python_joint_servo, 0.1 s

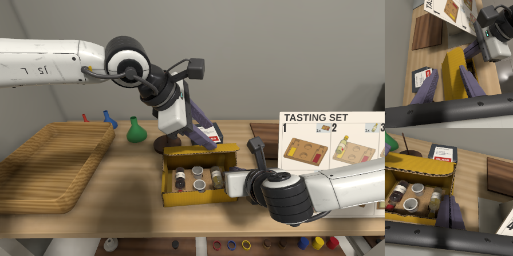R joints 101 38 -119 127 -152 70 103, 532 -120 93, 78 9 -62, 12 -99 1, 2. L joints 114 29 -103 100 -78 47 -19, 527 -36 233, 34 -54 -77, -93 -10 -34, 54. Torso joints 393. Base. Camera 158 1 501, 83 1 -56, 1 -100 0
right.servo_j([1.757, 0.657, -2.082, 2.210, -2.661, 1.213, 1.806])
right.gripper.move(0.002)
left.servo_j([1.995, 0.502, -1.804, 1.742, -1.364, 0.815, -0.327])
left.gripper.move(0.054)
torso.move(0.393)
base.move(0.000, 0.000, 0.000)

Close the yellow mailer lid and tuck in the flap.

right.servo_j([1.760, 0.657, -2.081, 2.208, -2.652, 1.210, 1.802])
right.gripper.move(0.003)
left.servo_j([1.995, 0.502, -1.804, 1.742, -1.366, 0.814, -0.326])
